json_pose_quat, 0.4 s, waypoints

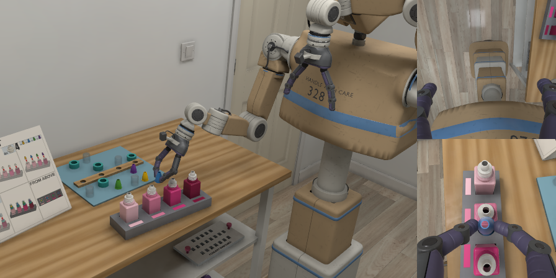R 486 -362 159, 54 -10 -84, -17 -99 1, 17, tips 0 -18 146, 0 16 146. L 283 19 509, 0 0 -100, 0 -100 0, 126, tips 0 75 146, 0 -74 147. Base. Camera 1399 675 973, -66 -61 -44, -70 71 7
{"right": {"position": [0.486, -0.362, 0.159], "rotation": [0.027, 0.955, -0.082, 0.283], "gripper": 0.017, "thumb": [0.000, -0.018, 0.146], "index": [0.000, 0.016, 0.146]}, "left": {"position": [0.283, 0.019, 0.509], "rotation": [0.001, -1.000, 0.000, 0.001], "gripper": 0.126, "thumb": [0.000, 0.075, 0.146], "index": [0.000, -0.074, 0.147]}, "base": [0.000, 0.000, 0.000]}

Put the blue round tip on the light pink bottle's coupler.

{"right": {"position": [0.500, -0.364, 0.156], "rotation": [0.027, 0.955, -0.082, 0.284], "gripper": 0.002, "thumb": [0.000, -0.009, 0.143], "index": [0.000, 0.004, 0.142]}}
